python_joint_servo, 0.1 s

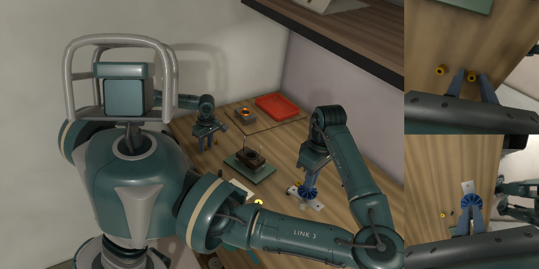R joints 130 77 -103 122 -68 107 -33, 330 -330 270, 0 0 -100, -98 18 0, 7. L joints 77 33 -90 85 80 -83 -48, 510 155 19, 0 0 -100, -98 18 0, 32. Torso joints 374. Base. Camera -349 -486 930, 62 48 -62, 61 -79 1
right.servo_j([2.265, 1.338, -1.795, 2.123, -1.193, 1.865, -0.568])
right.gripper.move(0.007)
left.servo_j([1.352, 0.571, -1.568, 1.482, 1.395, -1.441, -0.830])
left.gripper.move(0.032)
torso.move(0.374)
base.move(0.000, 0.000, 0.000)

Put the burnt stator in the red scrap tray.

right.servo_j([2.266, 1.338, -1.794, 2.122, -1.191, 1.867, -0.567])
right.gripper.move(0.000)
left.servo_j([1.359, 0.574, -1.564, 1.489, 1.400, -1.450, -0.828])
